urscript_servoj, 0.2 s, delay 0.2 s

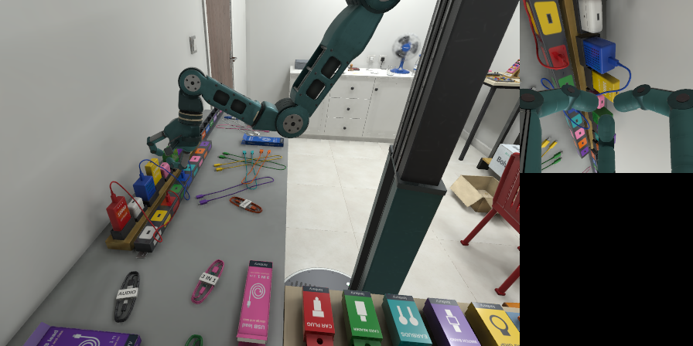R joints -24 24 96 10 -110 46, 567 184 205, 68 -4 -74, 67 -38 64, 19, tips 0 -18 136, 15 9 136, -16 9 137. Torso joints 836. Base. Camera 106 762 580, 24 -81 -53, -96 -30 1
servoj([-0.4167, 0.4104, 1.6760, 0.1668, -1.9154, 0.8056])
rq_move(222)
set_thumb([0.000, -0.018, 0.136])
set_index([0.015, 0.009, 0.136])
set_middle([-0.016, 0.009, 0.137])
set_torso([0.836])
set_base([0.000, 0.000, 0.0000])

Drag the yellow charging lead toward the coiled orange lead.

servoj([-0.1947, 0.2704, 1.8245, 0.3145, -1.9048, 1.0382])
set_middle([-0.015, 0.009, 0.137])
set_base([0.000, 0.000, 0.0004])
